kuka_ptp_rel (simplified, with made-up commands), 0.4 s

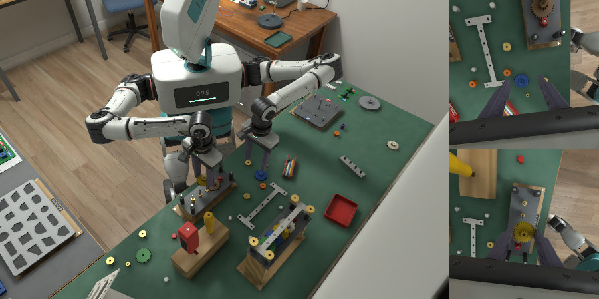R joints 108 21 -87 94 107 -98 -49, 433 -55 127, 0 0 -100, -84 -55 0, 49. L joints 125 39 -108 114 -64 84 12, 387 149 105, 0 0 -100, -84 -54 0, 64. Torso joints 222. Base. Camera 1072 -153 1029, -63 17 -76, 24 97 2

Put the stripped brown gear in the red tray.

R: PTP_REL {A1 2.11, A2 13.89, A3 1.95, A4 12.33, A5 3.19, A6 -2.79, A7 -0.55}
R: GRIP(40.0)
L: PTP_REL {A1 0.17, A2 -14.75, A3 3.87, A4 -12.60, A5 4.91, A6 1.45, A7 2.63}
